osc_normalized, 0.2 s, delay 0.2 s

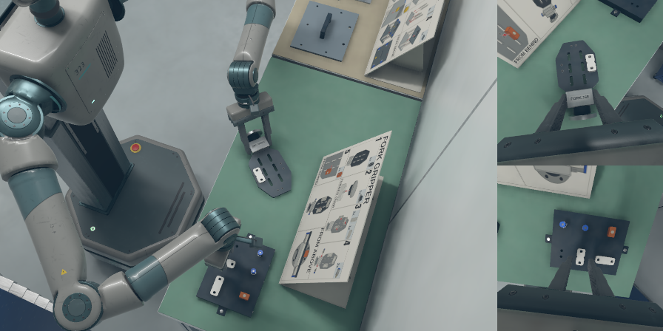R 574 -274 67, 0 0 -100, 0 -100 0, 38. L 532 96 34, 29 -28 -92, -69 -72 0, 60. Base. Camera 770 -591 1415, -16 40 -90, 94 35 -1

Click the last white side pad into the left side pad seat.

[-0.001, -0.001, -0.048, 0.000, 0.000, 0.000, 0.41, 0.000, 0.000, 0.000, 0.000, 0.000, 0.000, 0.22, 0.000, 0.000, 0.000]
